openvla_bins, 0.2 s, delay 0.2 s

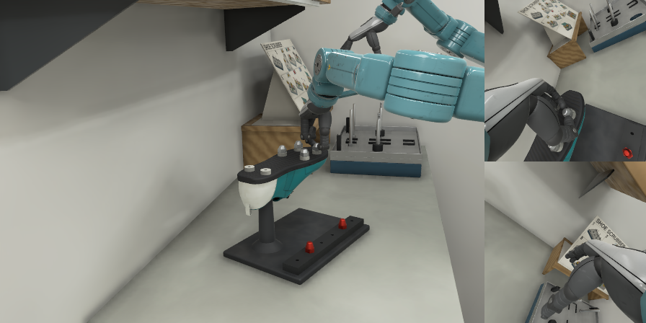R 340 -273 1296, 5 96 28, -88 -9 47, 96, tips 15 -12 123, 21 106 124, 4 106 125. L 168 -27 1038, 5 96 28, 34 25 -91, 10, tips 18 -28 107, 18 -63 108, 7 -43 69. Base. Camera 470, -5 -96 -28

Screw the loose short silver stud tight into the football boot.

128 128 128 128 128 128 255 128 128 128 128 128 128 128 128 128 129 129 128 124 51 105 40 128 128 128 128 128 128 128 128 129 128 128 128
